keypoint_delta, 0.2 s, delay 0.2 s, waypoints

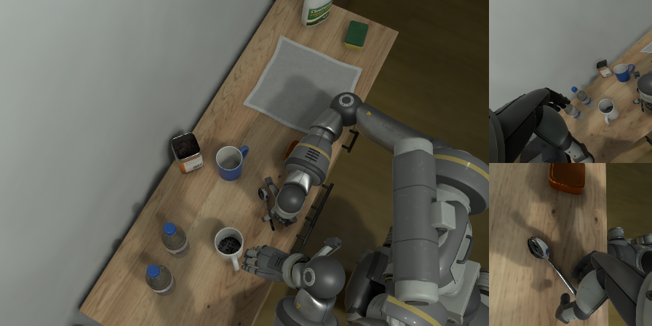R 79 1457 426, -60 77 -24, 68 64 35, 18, tips 14 16 91, 15 55 88, 6 37 59, -9 34 52, -18 33 46. L 61 1080 217, 0 100 0, 88 0 -47, 81, tips 13 10 103, 18 -89 104, 3 -90 105, -11 -90 102, -24 -88 86. Camera 1470, 0 92 38, 100 0 0

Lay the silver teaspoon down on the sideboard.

R501505501487486492515512505t498493500i496528499m500500502r500500503l500500500 L500500500500500500500500500
